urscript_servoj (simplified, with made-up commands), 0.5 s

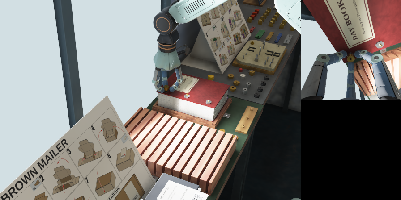R joints -15 39 80 -3 53 -124, 545 153 98, -1 0 -100, -77 64 1, 24, tips 0 -21 146, 17 10 146, -17 10 146. Torso joints 259. Base. Camera -257 1131 894, 55 -62 -56, -74 -67 0
servoj([-0.2666, 0.6768, 1.4017, -0.0499, 0.9263, -2.1560])
rq_move(211)
set_thumb([0.000, -0.021, 0.146])
set_index([0.017, 0.010, 0.146])
set_middle([-0.017, 0.010, 0.146])
set_torso([0.259])
set_base([0.000, 0.000, 0.0000])

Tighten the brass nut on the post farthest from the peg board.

servoj([-0.2664, 0.6752, 1.4058, -0.0496, 0.9196, -2.9234])
rq_move(229)
set_thumb([0.000, -0.015, 0.146])
set_index([0.013, 0.008, 0.146])
set_middle([-0.013, 0.007, 0.146])
